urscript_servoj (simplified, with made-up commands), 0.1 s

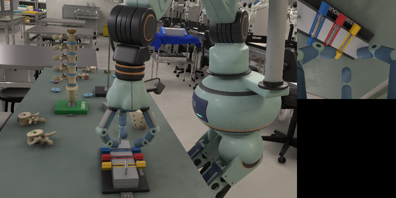R joints -46 46 77 -9 52 -39, 394 439 88, 0 0 -100, -2 100 0, 39, tips 0 -27 133, 23 14 133, -24 14 133. Torso joints 243. Base. Camera 482 1003 378, -22 -93 -31, -98 20 8
servoj([-0.8102, 0.7988, 1.3363, -0.1546, 0.8990, -0.6872])
rq_move(186)
set_thumb([0.000, -0.027, 0.133])
set_index([0.023, 0.014, 0.133])
set_middle([-0.024, 0.014, 0.133])
set_torso([0.243])
set_base([0.000, 0.000, 0.0000])

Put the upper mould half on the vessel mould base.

servoj([-0.8110, 0.7936, 1.3330, -0.1532, 0.9095, -0.6886])
set_middle([-0.023, 0.013, 0.133])
